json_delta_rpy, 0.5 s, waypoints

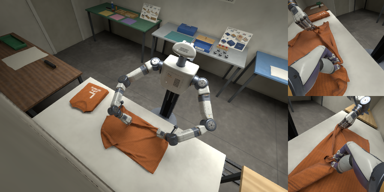R 550 -187 87, -28 -3 -96, -11 99 0, 0, tips 16 30 123, 21 45 124, 4 45 124, -12 47 122, -27 49 110. L 464 123 53, -41 -1 -91, -3 100 0, 0, tips 14 -36 125, 21 -50 126, 4 -51 126, -13 -48 122, -28 -49 109. Base. Camera 1016 186 1183, -56 -29 -77, -54 84 7

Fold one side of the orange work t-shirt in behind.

{"right": {"position": {"x": 27.8, "y": 0.6, "z": -42.3}, "rotation": {"roll": -0.4, "pitch": 1.6, "yaw": 1.0}, "thumb": {"thumb_x": 3.2, "thumb_y": 33.9, "thumb_z": -15.4}, "index": {"index_x": -2.8, "index_y": -18.6, "index_z": -10.1}, "middle": {"middle_x": 1.0, "middle_y": -9.6, "middle_z": -5.3}, "ring": {"ring_x": 0.0, "ring_y": -0.1, "ring_z": 0.0}, "little": {"little_x": 0.1, "little_y": 0.0, "little_z": 0.0}}, "left": {"position": {"x": 12.4, "y": -0.3, "z": -13.7}, "rotation": {"roll": -0.1, "pitch": 3.8, "yaw": 0.0}, "thumb": {"thumb_x": 6.2, "thumb_y": -42.2, "thumb_z": -22.8}, "index": {"index_x": -2.7, "index_y": 24.0, "index_z": -11.7}, "middle": {"middle_x": 1.6, "middle_y": 13.3, "middle_z": -7.2}, "ring": {"ring_x": 0.2, "ring_y": 0.4, "ring_z": -0.7}, "little": {"little_x": 0.0, "little_y": 0.1, "little_z": 0.0}}, "base": {"forward": 0.0, "left": 0.1, "turn_left": 0.0}}
